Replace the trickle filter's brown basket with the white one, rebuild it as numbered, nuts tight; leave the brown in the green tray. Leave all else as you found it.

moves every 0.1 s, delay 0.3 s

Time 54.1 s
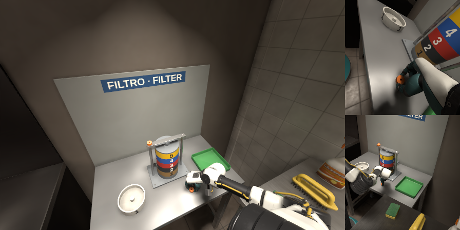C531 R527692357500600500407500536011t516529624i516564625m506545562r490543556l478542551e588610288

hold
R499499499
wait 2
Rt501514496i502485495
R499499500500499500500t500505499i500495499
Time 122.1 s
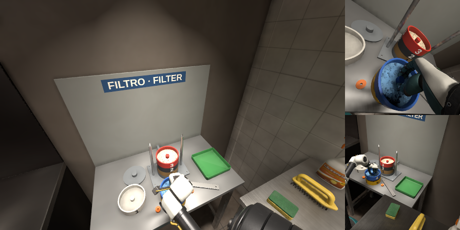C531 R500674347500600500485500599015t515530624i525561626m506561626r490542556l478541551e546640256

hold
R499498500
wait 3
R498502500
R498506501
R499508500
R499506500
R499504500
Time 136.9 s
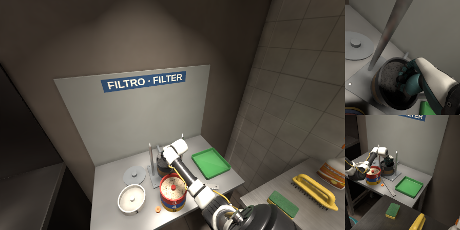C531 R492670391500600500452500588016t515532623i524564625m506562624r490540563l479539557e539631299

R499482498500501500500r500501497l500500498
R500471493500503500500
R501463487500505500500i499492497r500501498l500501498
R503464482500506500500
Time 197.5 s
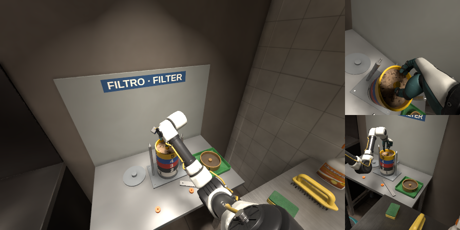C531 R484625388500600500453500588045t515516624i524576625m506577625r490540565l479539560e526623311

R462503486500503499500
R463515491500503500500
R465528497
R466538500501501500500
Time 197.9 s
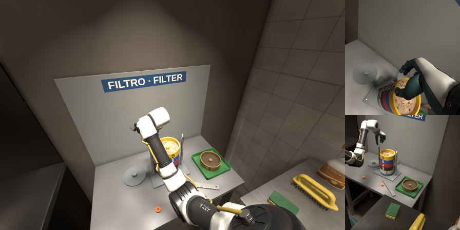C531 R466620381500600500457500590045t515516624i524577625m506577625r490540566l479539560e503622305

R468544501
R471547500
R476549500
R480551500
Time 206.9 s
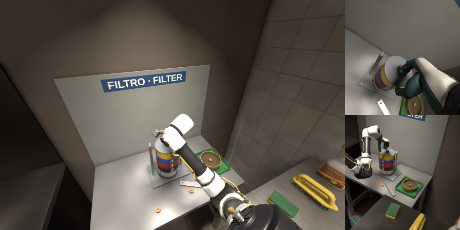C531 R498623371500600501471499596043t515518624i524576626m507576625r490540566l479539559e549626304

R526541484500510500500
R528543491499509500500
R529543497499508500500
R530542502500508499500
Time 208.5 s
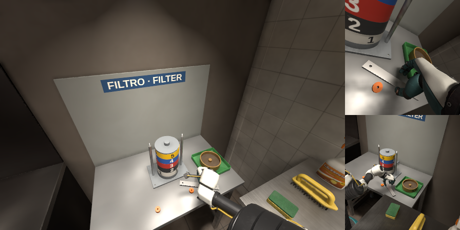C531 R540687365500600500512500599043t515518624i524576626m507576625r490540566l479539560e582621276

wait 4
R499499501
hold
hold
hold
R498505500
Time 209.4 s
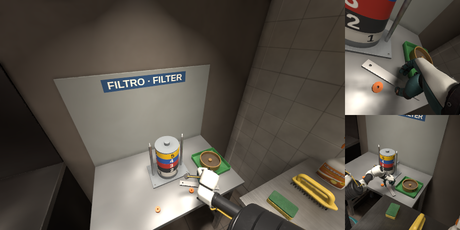C531 R540687366500600500512500599043t515518624i524576626m507576625r490540566l479539560e582621276

R498512500
R499514500
R500512500t500506500i500493500m500494500
R499508500t500512500i500487500m500488500
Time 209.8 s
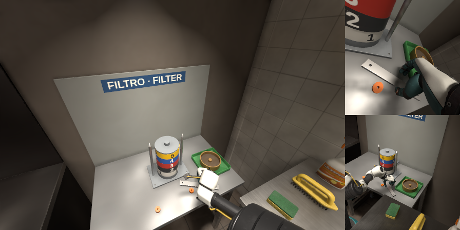C531 R540690366500600500512500599043t515518624i524576626m507576625r490540566l479539560e579623275

Rt500512500i500487500m500487500
R499501499t500502500i500493500m500494500
R500501499500500499500t500502499m500499499
Rt501513496i499493497m499495497r500500499l500500499
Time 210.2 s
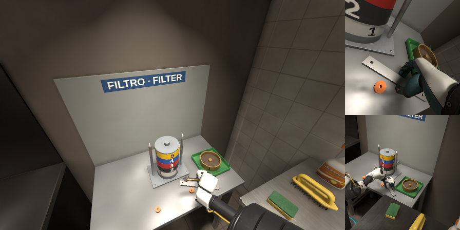C531 R540694366500600500512500599025t515526625i524566626m507566626r490540566l479539560e577625274

Rt502524493i498488496m499490496r500500497l500500497
R500500499t503530490i497485495m499487495
R500493499t503529490r500500497l501500497
R499484499i498485495m499487495r500500497
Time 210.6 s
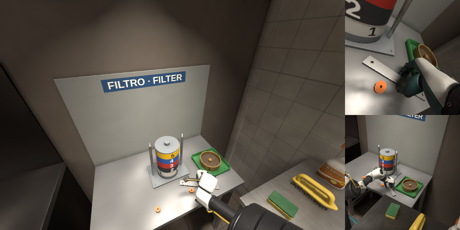C531 R540694366500600500512500599023t515526624i524564626m506565625r490540565l479540558e577625274

R494468500500499500500r500500497l501501498
R489456500500498500500r500500497l500500498
R482450499500496500500
R475448498500495500500r500501497l500500498
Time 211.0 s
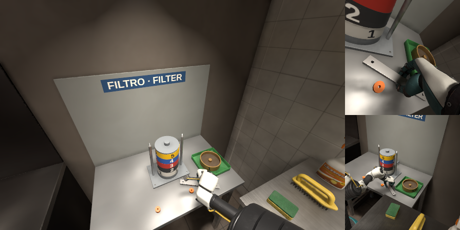C531 R539687366500600500511500599022t515527624i524564626m506565625r490540561l479540555e581622275

R469450498500494500500
R466452499500493500500
R464455500499494500500r499501499l500501499
R464455501499494500500
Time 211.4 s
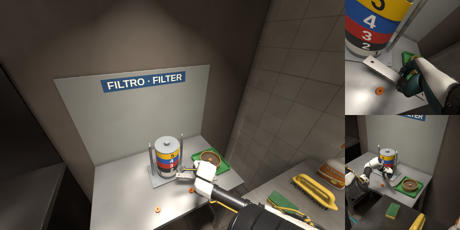C531 R530667365500600501505499600022t515527624i524564626m506565625r490541558l479540553e586615283

R465454500500494500500
R467453499500494500500r500501499l500501499
R469452500500493500500
R470450502500491500500
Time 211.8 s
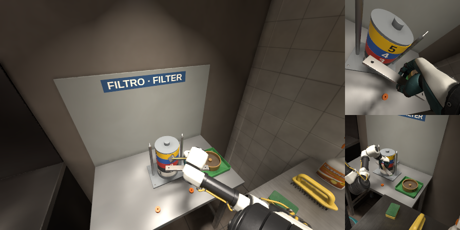C531 R516647365500600500495500600022t514527624i524564626m506565625r490541557l478541552e576621289

R471452507500490499500
R472456515500490500500
R474463526500489500500
R477471536500489500500
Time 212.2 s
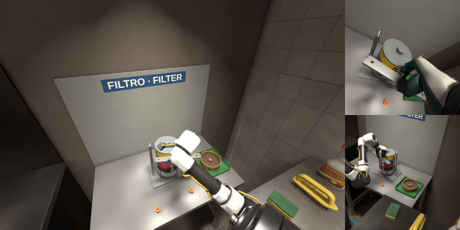C531 R504628366500600500483500599022t514527624i524564626m506565625r490542556l478542551e556626299

R480480542500489500500
R484488542501490500500
R490496534501493500500
R494502524501495501500
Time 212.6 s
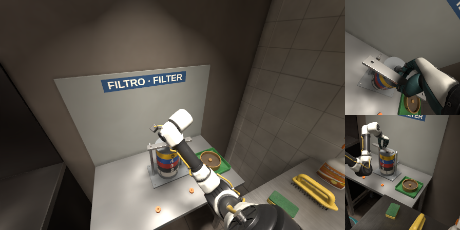C531 R494616381501600499467501594022t514527624i524564626m506565625r490542556l478542551e539621313

R497508511i497484494r500501499
R499510503
R500507498
R500502498
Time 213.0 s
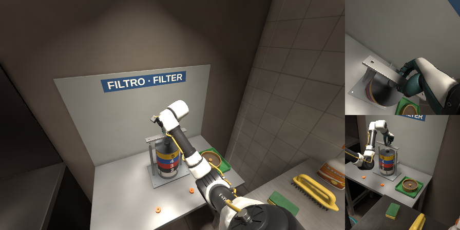C531 R491617392500600500459500591022t514527624i524564626m506565625r490542556l478542551e535617317

hold
hold
hold
hold
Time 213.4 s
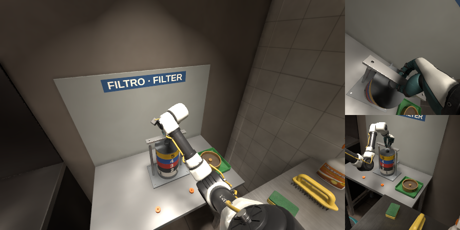C531 R491619392500600500460500592022t514527624i524564625m505564625r490543555l478542551e536619316

hold
R500497497
hold
R500497497
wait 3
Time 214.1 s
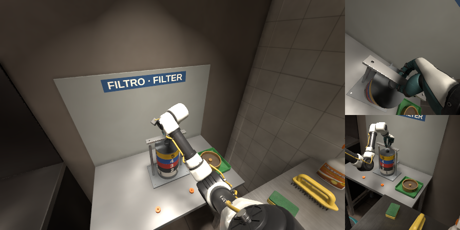C531 R491619392500600500460500592022t514527624i524564625m505564625r490543555l478542551e536619316

R500498499
hold
R500499499500499500500
R499500499
R499501498
R500501498
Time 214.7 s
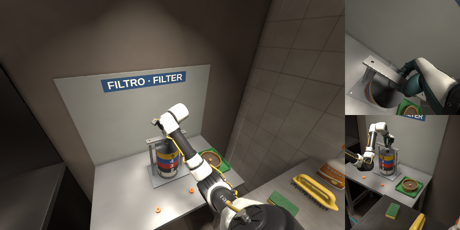C531 R491619392500600500459500591022t514527624i524564625m505564625r490543555l478542551e536619316

R500500498
R500500499
R499502499
R499503498
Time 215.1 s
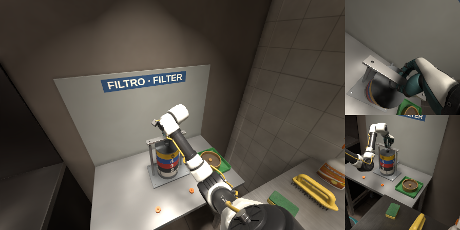C531 R491621392500600500459500591022t514527624i524564625m505564625r490543555l478542551e537619315

R500503498
R500503498
R500503498
R500503498
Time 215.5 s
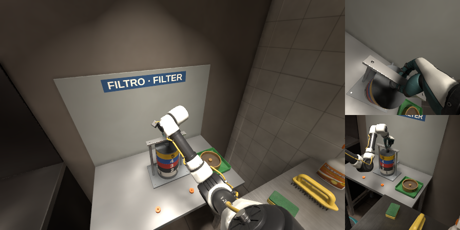C531 R491623392500600500459500591022t514527624i524564625m505564625r490543555l478542551e537620314

R500503499
R499502499t502528489m500487494
R499501498
R500500498
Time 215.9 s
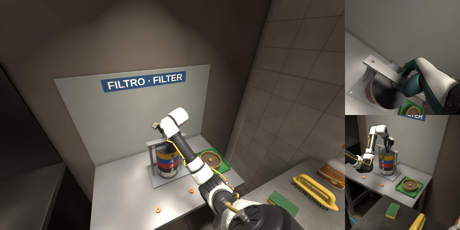C531 R491625392500600500459500591022t514527624i524564625m505564625r490543555l478542551e537621313

hold
hold
hold
Rt501516496i499491498m500493498
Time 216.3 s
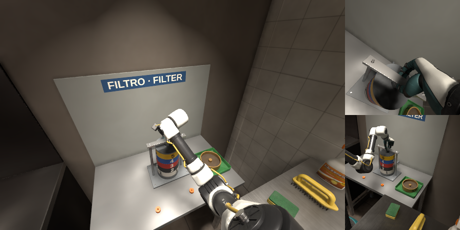C531 R491626392500600500459500591022t514527624i524564625m506564625r490543555l478542551e538621313

Rt500502500i500499500m500499500
Rt500498500i500502500m500502500
Rt500497500i500504500m500504500
Rt500493499i500509499m500509499r500499502l500499501
R499496499m500508500r500499504l501498503
R499491499t501497500i500505500m500505500r500498507l501498506
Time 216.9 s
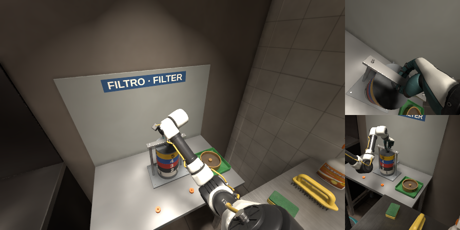C531 R491626392500600500459500591027t514524624i524567626m506567625r490543555l478542551e538621313

R500486498i500501500m500501500l500500504
R500482498r500500502l500499502
R499482498r500500502l500500502
R499488499r500500502
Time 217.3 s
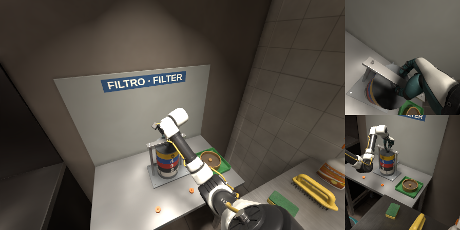C531 R491623392500600500459500591040t515519624i524574625m506574625r490541562l478540556e537620314

Rr500499503
R500498498r500500502l500500501
R500498498
Rr500500501
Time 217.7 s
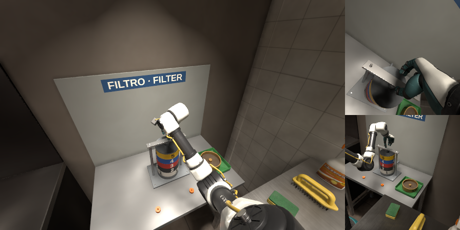C531 R491619392500600500459500591039t515519624i524574625m506574625r490540565l478540558e536618316

Rt500497501i499505501m500496498
Rt500488502i497515502m499483488l501500501
Rt500477500i495525500m499471468
Rt500474498i494525497m500477459
Rt500481497i494516497m501489466l500499500
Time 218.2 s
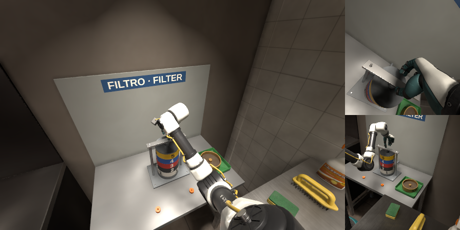C531 R491619392500600500459500591044t515515625i523580627m506567621r490540566l478540559e536618316

Rm501497485
Rm501499494
Rm500500497
Rm500501497
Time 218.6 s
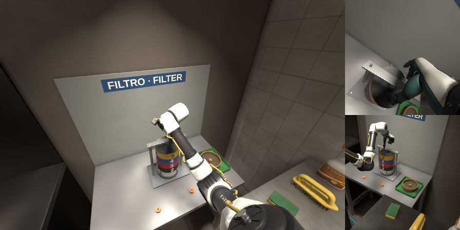C531 R491619392500600500459500591070t515489623i515606624m506543578r490540566l479539559e536618316

R499497497t500512502i500488502
R499496492500499500500t500517502i500483502
R498495483500497500500t500515501i500485501
R498496470500494499500t500510500i500489500
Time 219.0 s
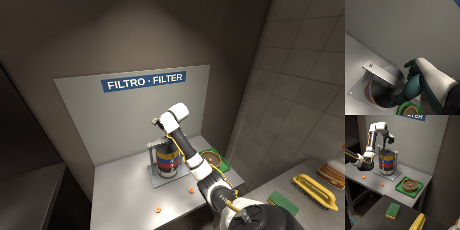C531 R491619392500600500459500591067t515491624i515602625m506544574r490540566l479539559e536618316

R497500458500492499500t500510500i500489500
R498506451500490500500t500513500i500489500
R499513449500489500500i500495500
R502521454499488500500t500502500i500495500
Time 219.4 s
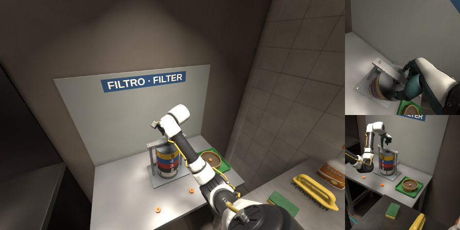C531 R490618380501600500452500588040t515509625i515583626m506544574r490540566l479539559e540621312

R505529462499488500500t500502500
R510538471499489500500t500501499i500496499
R514543479499489501500t501513498i501487498m500500498r500500498l500501499
R517547486499489501500t500505499i500494499m500500499r500500499l501500500
